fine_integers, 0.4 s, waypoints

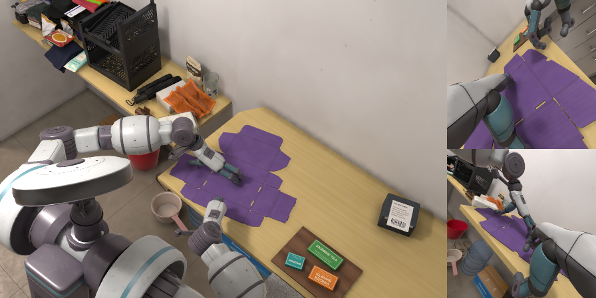R 493 -75 927, 31 9 -95, 91 27 32, 35, tips 23 20 140, 23 96 141, 8 54 93. L 672 59 906, 22 2 -98, -15 99 -2, 119, tips 21 44 130, 30 -159 130, 6 -160 132. Base. Camera -294 -599 2486, 53 34 -77, 57 -82 3
49323,-7505,92677,17458,23396,3827,3491,2274,1989,13986,2323,9630,14127,831,5410,9298,67185,5934,90593,-2286,29150,9,11900,2071,4389,13029,2979,-15930,13045,596,-15995,13167,0,0,0

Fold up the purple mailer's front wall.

49338,-7542,92608,17625,23349,3746,3510,2284,1978,13986,2330,9619,14114,889,5485,9319,67139,5839,89351,-2218,29236,75,11861,2122,4459,12932,2970,-15948,13024,599,-16010,13146,19,-33,6
